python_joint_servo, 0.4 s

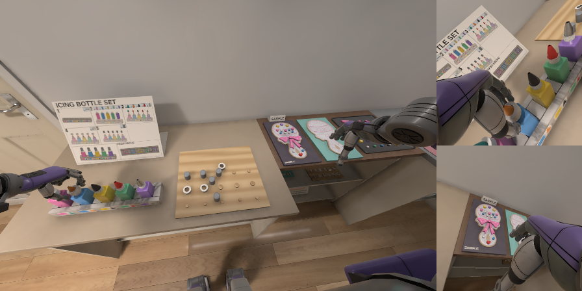R joints 110 104 -111 127 50 -64 62, 332 -450 1062, 0 0 -100, 88 -48 0, 96, tips 15 -12 123, 21 106 124, 4 106 125, -13 107 122. L joints 71 86 -94 89 118 -29 -46, 383 460 942, -1 1 -100, -89 45 1, 39, tips 15 -20 124, 23 -74 125, 6 -74 125, -10 -40 66. Torso joints 536. Base. Camera 84 -12 1429, 65 -10 -75, -15 -99 0
right.servo_j([1.918, 1.820, -1.931, 2.217, 0.877, -1.113, 1.075])
right.gripper.move(0.096)
right.move_thumb(0.015, -0.012, 0.123)
right.move_index(0.021, 0.106, 0.124)
right.move_middle(0.004, 0.106, 0.125)
right.move_ring(-0.013, 0.107, 0.122)
left.servo_j([1.247, 1.507, -1.641, 1.550, 2.065, -0.501, -0.805])
left.gripper.move(0.039)
left.move_thumb(0.015, -0.020, 0.124)
left.move_index(0.023, -0.074, 0.125)
left.move_middle(0.006, -0.074, 0.125)
left.move_ring(-0.010, -0.040, 0.066)
torso.move(0.536)
base.move(0.000, 0.000, 0.000)

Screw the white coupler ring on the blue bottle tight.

left.servo_j([1.244, 1.556, -1.663, 1.733, 1.265, -0.393, 0.290])
left.move_index(0.023, -0.073, 0.125)
